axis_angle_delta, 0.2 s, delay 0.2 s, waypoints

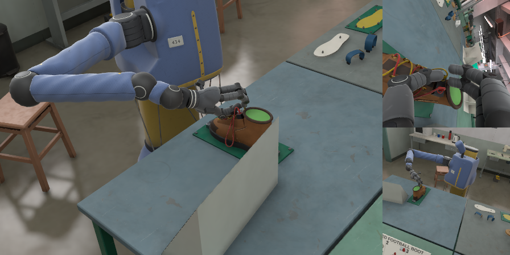R 753 -112 957, 14 91 -38, 46 28 84, 8, tips 0 -17 158, 15 13 160, -15 14 160. Base. Camera 1942 -880 1911, -73 35 -59, 49 87 -9

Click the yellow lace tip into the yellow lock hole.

position: -1.1 -1.7 2.1; rotation: 0.84 -0.54 -0.03 0.3; gripper: 0.7; thumb: 0.0 0.1 0.0; index: 0.0 0.0 0.0; middle: 0.0 0.0 0.0
base: 0.0 0.0 -0.1
